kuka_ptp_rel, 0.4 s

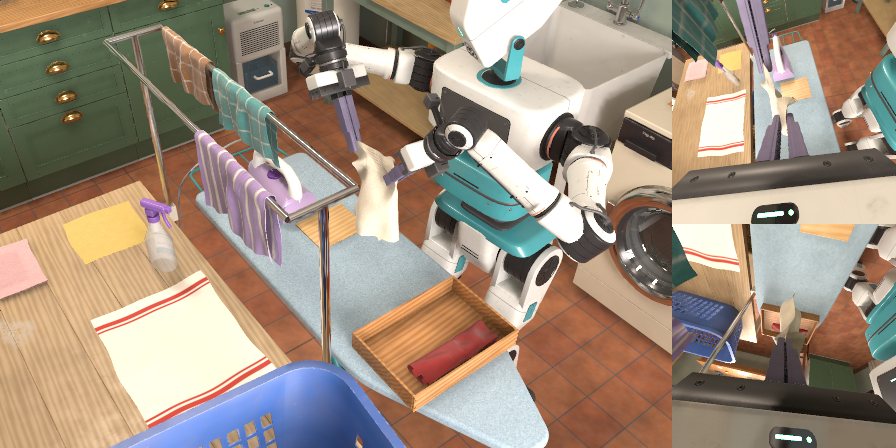R joints 103 43 -62 100 -65 89 159, 438 -82 1244, 13 56 -82, -99 8 -11, 2. L joints 92 36 -56 100 -68 87 154, 429 29 1217, 3 -63 -78, -99 9 -11, 11. Torso joints 398. Base. Camera 1276 843 2102, -49 -58 -66, -76 65 -1

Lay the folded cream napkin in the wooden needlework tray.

R: PTP_REL {A1 0.11, A2 -0.08, A3 0.02, A4 -0.03, A5 0.04, A6 0.04, A7 0.10}
R: GRIP(2.9)
L: PTP_REL {A1 0.43, A2 0.05, A3 -0.29, A4 -0.21, A5 0.13, A6 0.75, A7 0.45}
L: GRIP(31.5)
